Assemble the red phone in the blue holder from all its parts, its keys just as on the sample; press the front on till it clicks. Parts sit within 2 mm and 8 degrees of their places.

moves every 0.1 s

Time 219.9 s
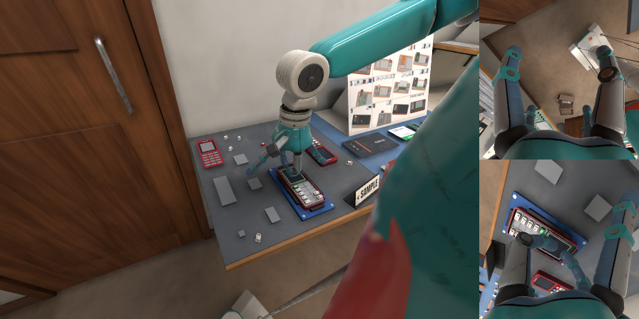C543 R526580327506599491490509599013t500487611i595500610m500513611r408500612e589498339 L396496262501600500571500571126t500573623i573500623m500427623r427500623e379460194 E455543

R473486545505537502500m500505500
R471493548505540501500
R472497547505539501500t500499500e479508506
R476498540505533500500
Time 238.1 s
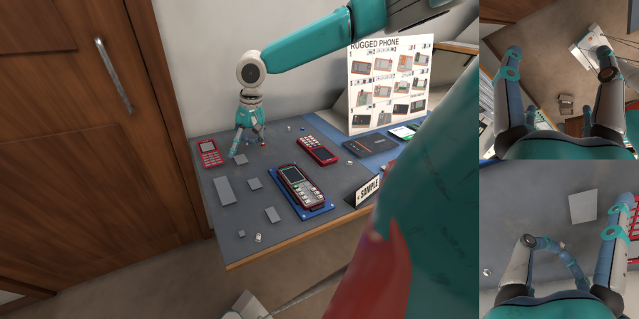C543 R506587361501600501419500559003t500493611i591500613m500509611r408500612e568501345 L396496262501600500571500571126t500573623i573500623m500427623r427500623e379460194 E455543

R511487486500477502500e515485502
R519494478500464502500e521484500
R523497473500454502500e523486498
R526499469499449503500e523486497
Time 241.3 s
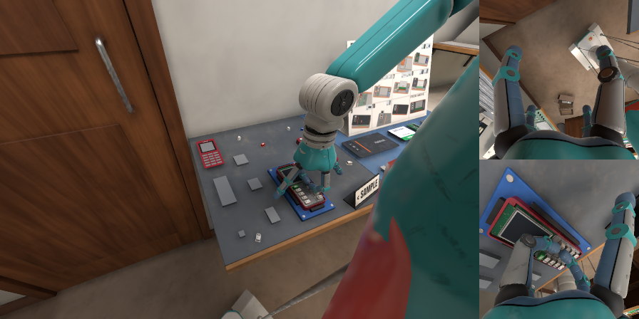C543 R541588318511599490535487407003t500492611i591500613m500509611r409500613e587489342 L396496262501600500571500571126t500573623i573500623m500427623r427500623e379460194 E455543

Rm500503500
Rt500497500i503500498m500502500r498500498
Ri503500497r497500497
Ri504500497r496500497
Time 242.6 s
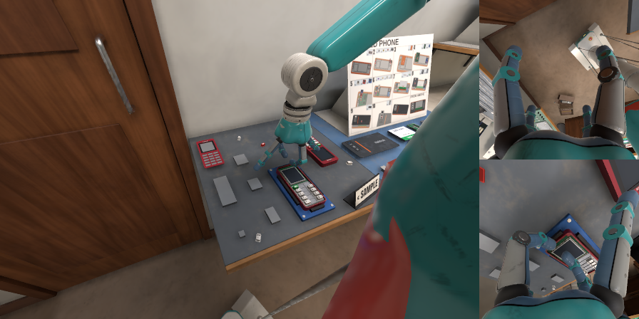C543 R530585340504600494540493408018t500484611i593500611m500515611r404500609e582484345 L396496262501600500571500571126t500573623i573500623m500427623r427500623e379460194 E455543

R472499556504497505500
R475500549503497505500
R479502540502498504500
R487504526502499503500
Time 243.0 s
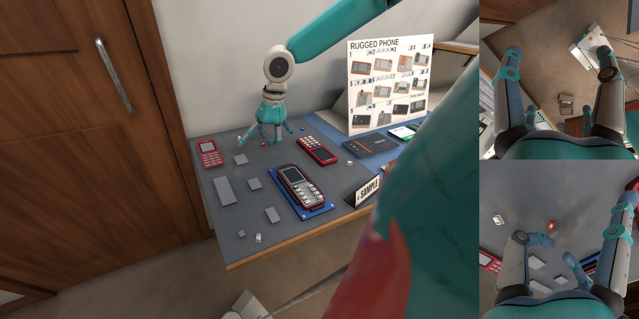C543 R519586362498600497543498410020t500483611i594500611m500517611r404500609e574487347 L396496262501600500571500571126t500573623i573500623m500427623r427500623e379460194 E455543

R494506513
R499504504
R500501500
hold
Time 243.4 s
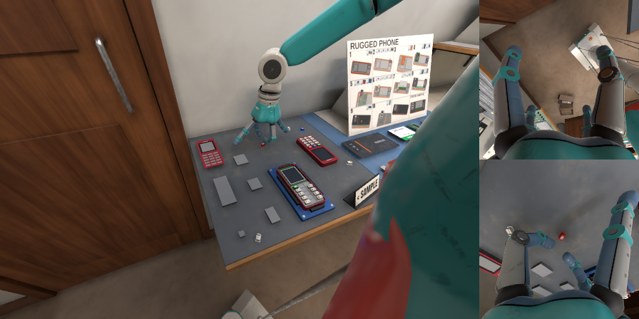C543 R517588365497600498544500410020t500483611i594500611m500517611r404500609e572489347 L396496262501600500571500571126t500573623i573500623m500427623r427500623e379460194 E455543

hold
R503504500t500504500m500496500
R505509501t500501500i502500498m500499499
R504510501t500503500i503500497m500497500
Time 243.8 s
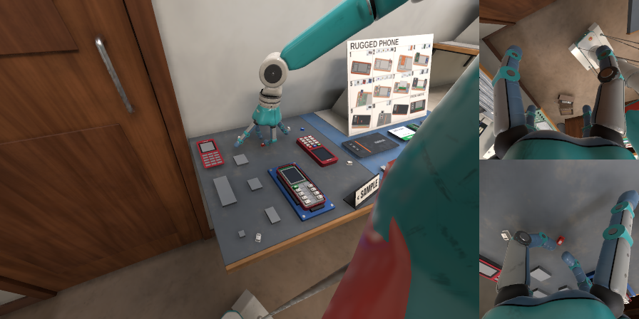C543 R518591366497600499544500410016t500485611i593500611m500515611r404500609e572491347 L396496262501600500571500571126t500573623i573500623m500427623r427500623e379460194 E455543

R502509501t500501500i502500498m500499499
R501507500t500501500i502500498r501500501
R501504499i503500497m500499500r500500499
Ri503500498m500499500r501500500
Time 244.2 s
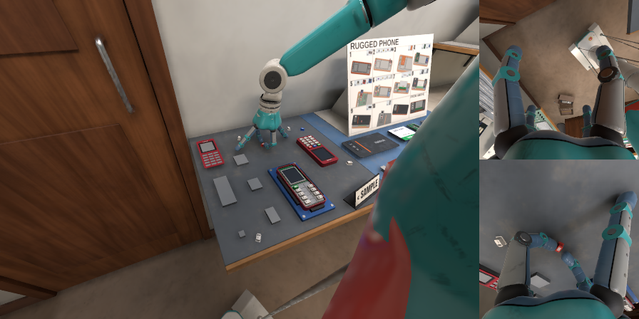C543 R519594366497600498544500410014t500486611i592500612m500514610r405500609e571493346 L396496262501600500571500571126t500573623i573500623m500427623r427500623e379460194 E455543

Rr499500499
Rt500501500r499500499
Rt500505500i502500498m500496500r497500497
hold
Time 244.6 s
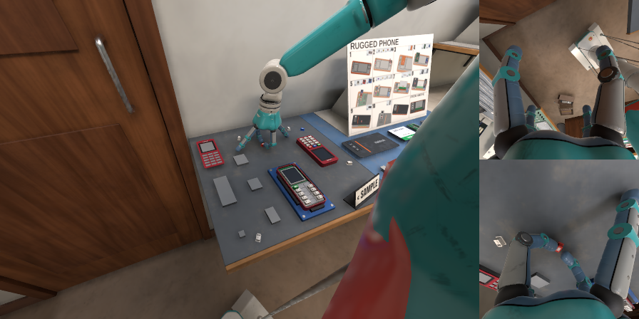C543 R519594366497600499544500410010t500489611i595500609m500512611r407500611e571493346 L396496262501600500571500571126t500573623i573500623m500427623r427500623e379460194 E455543

Rt500505500m500496500
Rt500505500m500495500
Rt500505500
Rt500505500m500495500
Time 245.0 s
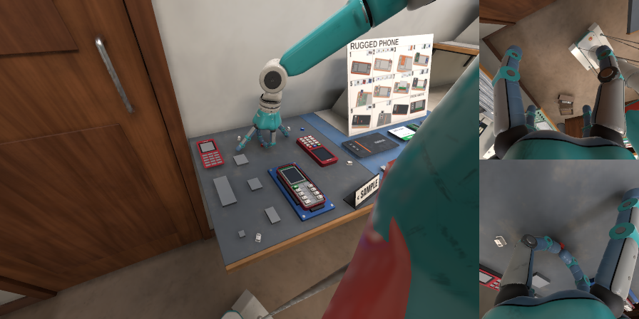C543 R518594366497600499544500410002t500493612i596500609m500509612r407500612e571493347 L396496262501600500571500571126t500573623i573500623m500427623r427500623e379460194 E455543

Rt500500499m500499499r497500497
Ri499500501r497500498
Ri498500502
Rr498500498
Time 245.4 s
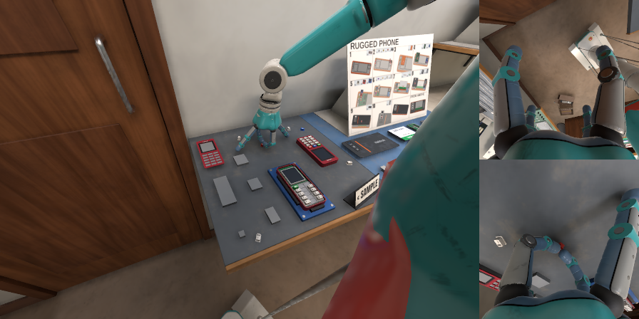C543 R519594366497600499544500410003t500493611i595500609m500509611r406500610e571493346 L396496262501600500571500571126t500573623i573500623m500427623r427500623e379460194 E455543

Ri498500502
Ri499500500r501500501
R500498500
R500495500
R500490499r500500499
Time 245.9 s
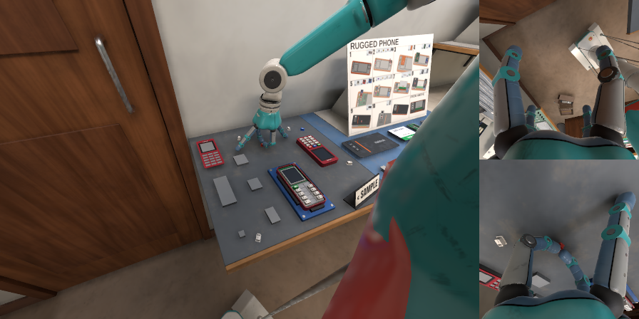C543 R518593366497600499544500410003t500493611i591500613m500509611r406500611e571493347 L396496262501600500571500571126t500573623i573500623m500427623r427500623e379460194 E455543

R501481499
R502475496m500499499
R508479485499500499500
R514487473499501498500e513486499
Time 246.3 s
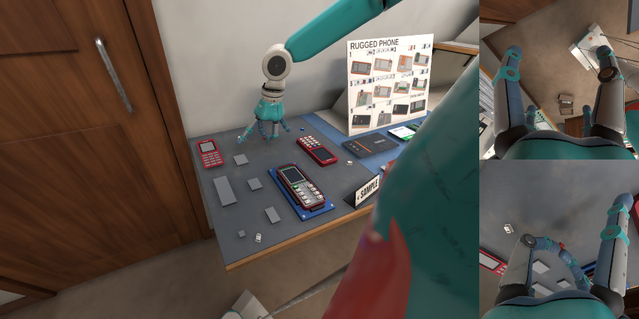C543 R520585363497600498544500410003t500493611i590500613m500509611r409500613e575487347 L396496262501600500571500571126t500573623i573500623m500427623r427500623e379460194 E455543

R521494459498502496500r497500497e514487498
R526497447497503495500e516491496
R530499440496504494500e518497494
R531499440496504494500
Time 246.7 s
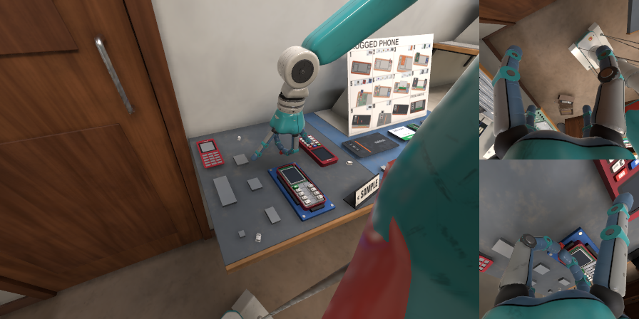C543 R530584341504600494539493408003t500493611i590500613m500509611r409500613e583483345 L396496262501600500571500571126t500573623i573500623m500427623r427500623e379460194 E455543

R527499447497503495500
R522500455497502496500
R515501470
R508502485499501499500
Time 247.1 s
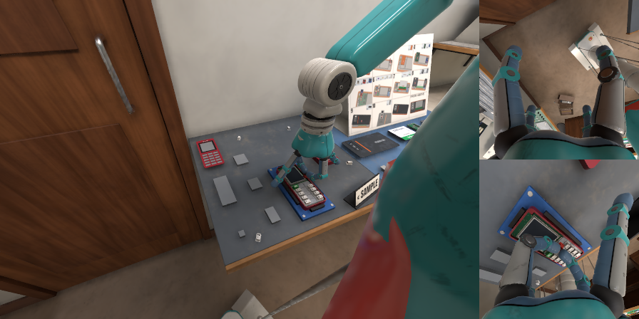C543 R540584322509599491536488407003t500493611i590500613m500509611r409500613e587484343 L396496262501600500571500571126t500573623i573500623m500427623r427500623e379460194 E455543

R503502494499501499500
hold
hold
hold
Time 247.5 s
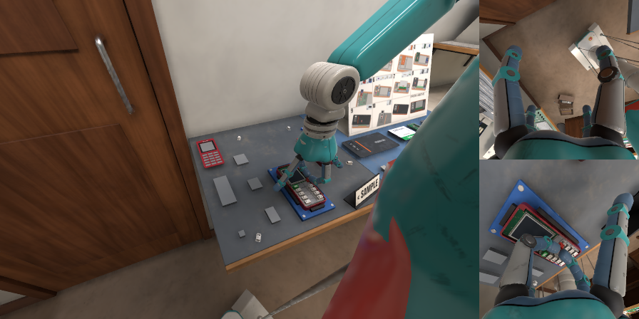C543 R541585321510599490535487407003t500493611i590500613m500509611r409500613e587485343 L396496262501600500571500571126t500573623i573500623m500427623r427500623e379460194 E455543

R501502500
R501505500
R501506499
R501505499
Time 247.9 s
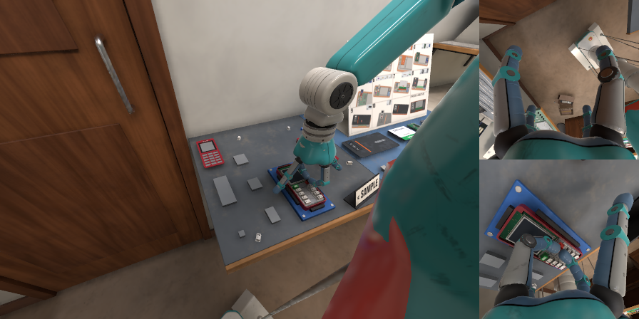C543 R541587321510599490535487407003t500493611i590500613m500509611r409500613e587486343 L396496262501600500571500571126t500573623i573500623m500427623r427500623e379460194 E455543

R501503499
R501502499
R499500499
R497499500
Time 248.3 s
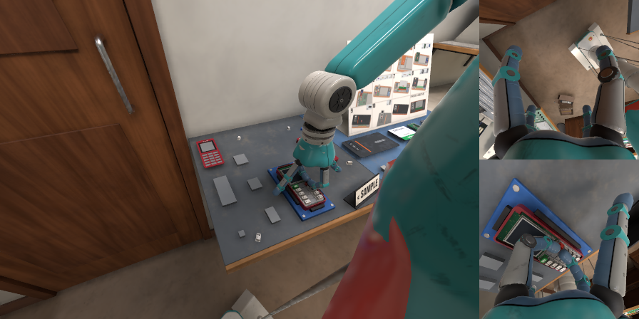C543 R541588320510599490535487407003t500493611i590500613m500509611r409500613e587487343 L396496262501600500571500571126t500573623i573500623m500427623r427500623e379460194 E455543

R497499501
R499499502i503500497r497500497
Ri501500499r499500499
R500499500t500499500i501500500m500501500r499500500
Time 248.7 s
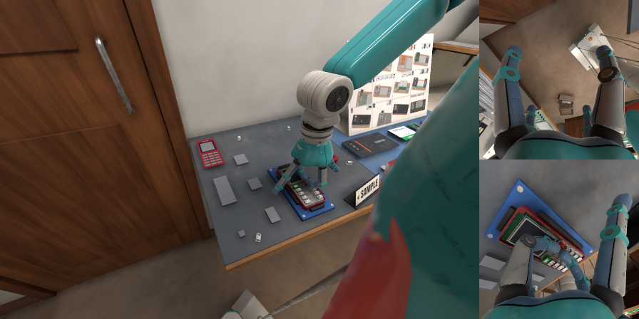C543 R540588321510599490535487407003t500493611i589500614m500509611r410500614e586487343 L396496262501600500571500571126t500573623i573500623m500427623r427500623e379460194 E455543

R500499500t500498500m500502500
Rt500497500m500503500
Rt500497500i503500497m500502500r497500498
Ri504500497r496500497
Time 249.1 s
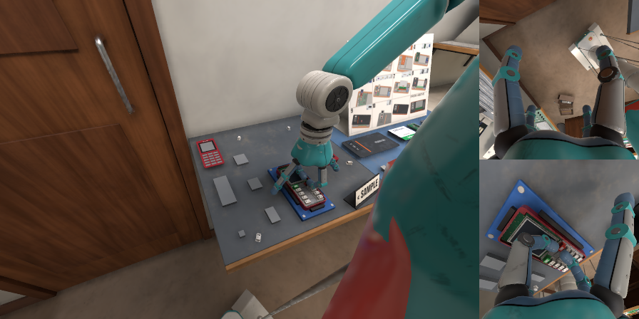C543 R540588321510599490535487407008t500490611i591500613m500511611r408500612e586487343 L396496262501600500571500571126t500573623i573500623m500427623r427500623e379460194 E455543

Ri505500496r496500496
Rr497500497
Ri502500498
Rr498500498
R501498499r498500498
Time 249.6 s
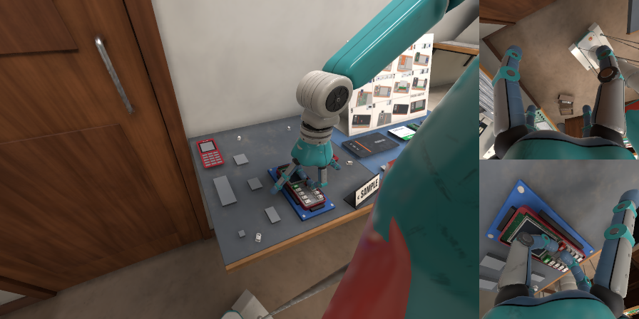C543 R540588321510599490535487407009t500489611i594500610m500511611r408500612e586487343 L396496262501600500571500571126t500573623i573500623m500427623r427500623e379460194 E455543

R503495500500503500500i502500498
R507490501501508501500i503500497r498500498
R516483502503518502500r495500496
R525479504504530502500t500495500m500505500
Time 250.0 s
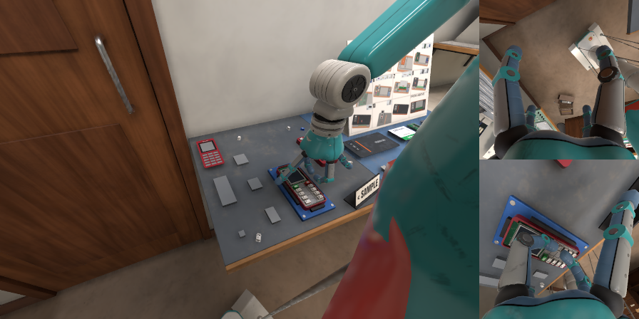C543 R545583322506599491515490402009t500489611i594500611m500511611r408500612e591483341 L396496262501600500571500571126t500573623i573500623m500427623r427500623e379460194 E455543

R534485505505541502500t500494500m500506500
R538497505506546502500
R535511505506543501500
R529520505505536500500
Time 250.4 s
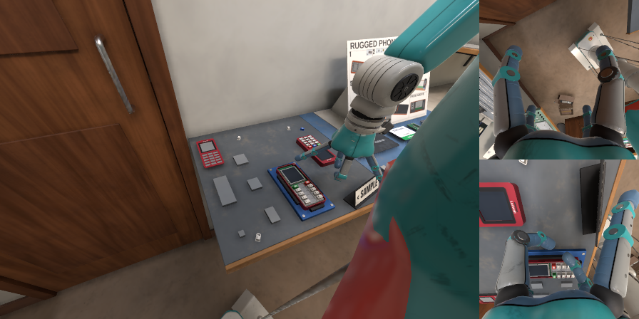C543 R560584325500600498454499411020t500483611i594500611m500517611r404500609e603474335 L396496262501600500571500571126t500573623i573500623m500427623r427500623e379460194 E455543

R519517503504523500500
R509511501502512500500
R503504500
hold
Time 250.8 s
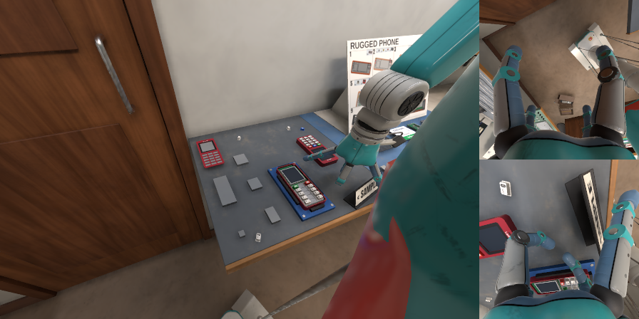C543 R564589325500600501439501420021t500483611i594500611m500517611r404500609e604476333 L396496262501600500571500571126t500573623i573500623m500427623r427500623e379460194 E455543

hold
R504495500
R509490501500500499500
R523483502498501497500
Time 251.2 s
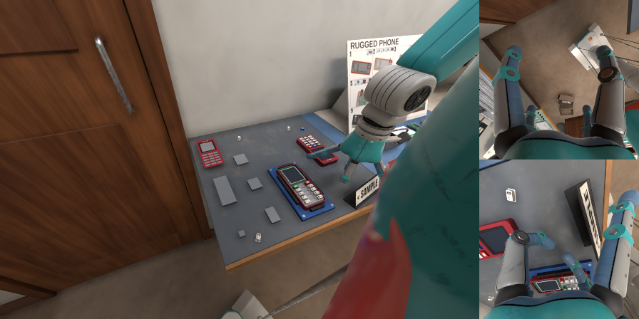C543 R567586325502600500439501420021t500483611i594500611m500517611r404500609e605474333 L396496262501600500571500571126t500573623i573500623m500427623r427500623e379460194 E455543

R537479505496501495500t500503500i502500498m500497500
R549484506495501494500t500501500m500499500r500500499
R555492507495501493500t500503500m500497500
R552498507495501494500t500501500i502500498m500499500
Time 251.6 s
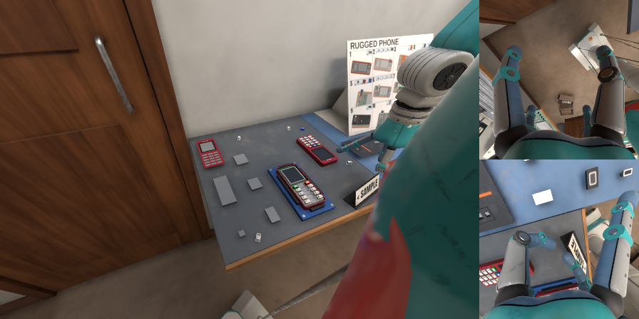C543 R586580328510599494438501421017t500485611i593500611m500515611r406500610e608461328 L396496262501600500571500571126t500573623i573500623m500427623r427500623e379460194 E455543

R543502506496501495500i503500497m500498500
R528506503497501496500i502500498r497500498
R514507501i503500497m500500501
R506504500t500501500i502500498
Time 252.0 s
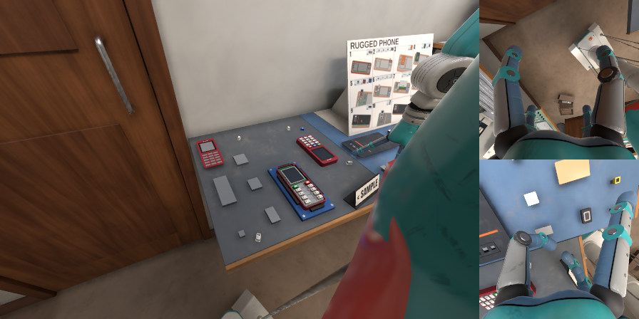C543 R599583329515598489437501422015t500486611i593500612m500514611r405500610e609461328 L396496262501600500571500571126t500573623i573500623m500427623r427500623e379460194 E455543

Ri502500498r498500498
R500499500
Ri502500498m500499499
Ri502500498
Ri502500498
R500502499
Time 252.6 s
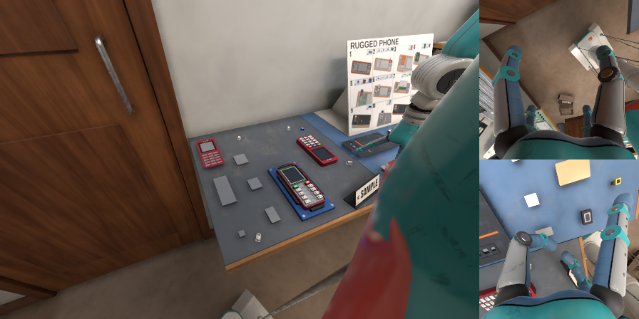C543 R599583329515598489437501422014t500487611i590500614m500514611r404500609e609461328 L396496262501600500571500571126t500573623i573500623m500427623r427500623e379460194 E455543

R500507499
R500510500i504500497
R500510500
R500509499
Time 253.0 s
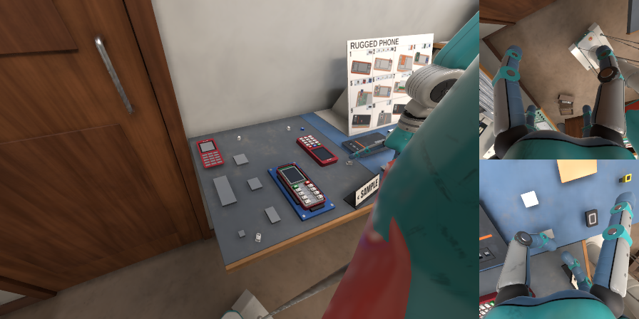C543 R599588329515598489437501422014t500487611i593500612m500514611r404500609e608465329 L396496262501600500571500571126t500573623i573500623m500427623r427500623e379460194 E455543

R500506499i503500497
R501503500i503500497
R501502500i503500497
R500500499i502500498
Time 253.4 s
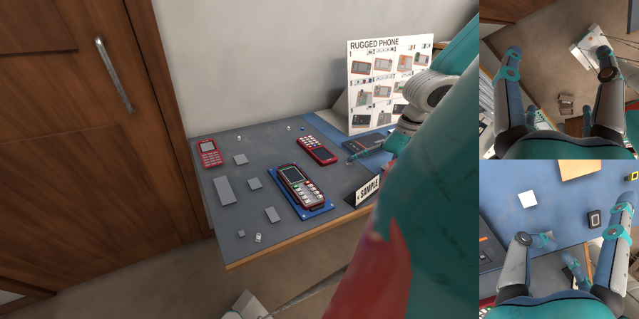C543 R599590329515598489437501422014t500487611i593500612m500514611r403500608e608467329 L396496262501600500571500571126t500573623i573500623m500427623r427500623e379460194 E455543

R498499497
R495499493
R491500488i502500498
R489500485i502500498r501500501
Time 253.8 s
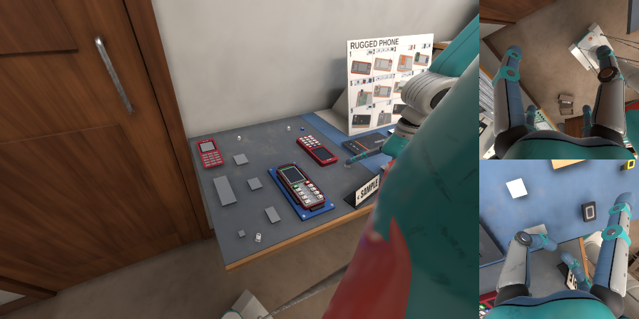C543 R596590326515598489437501422014t500487611i591500613m500514611r403500608e608468329 L396496262501600500571500571126t500573623i573500623m500427623r427500623e379460194 E455543

R488499484i502500498
R488499484
R488499485r502500502
R490499487
